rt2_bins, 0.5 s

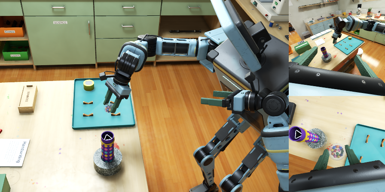R 657 -230 200, 41 2 -91, 7 -100 1, 48. L 432 95 409, 47 -82 -32, -86 -36 -35, 110. Camera 1092 644 1091, -44 -63 -65, -85 52 6

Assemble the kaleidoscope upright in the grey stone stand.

0 158 187 144 128 128 160 156 128 128 128 128 128 128 0
